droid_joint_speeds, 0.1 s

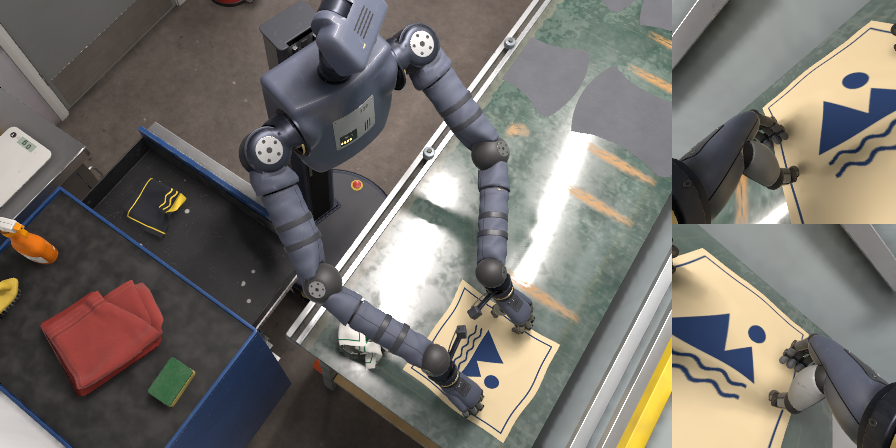R joints 60 15 -56 42 48 -47 7, 746 -159 15, 0 0 -100, 96 26 0, 45, tips 15 17 124, 21 77 125, 4 77 125, -12 77 122, -28 79 109. L joints 59 9 -71 59 22 -69 69, 687 60 16, 1 0 -100, -96 -26 0, 45, tips 15 -17 124, 21 -77 125, 4 -77 125, -12 -78 121, -27 -80 110. Torso joints 709. Base. Camera 697 -503 1581, -31 23 -92, 63 78 -2

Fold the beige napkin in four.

[0.01, -0.04, 0.01, -0.10, 0.03, 0.04, -0.07, 0.54, 0.000, 0.000, 0.000, 0.000, 0.000, 0.000, 0.000, 0.000, 0.000, 0.000, 0.000, 0.000, 0.000, 0.000, 0.000, 0.00, -0.01, 0.00, -0.03, 0.00, 0.01, -0.01, 0.53, 0.000, 0.000, 0.000, 0.000, 0.000, 0.000, 0.000, 0.000, 0.000, 0.000, 0.000, 0.000, 0.000, 0.000, 0.000, 0.000, 0.000, 0.000, 0.00]
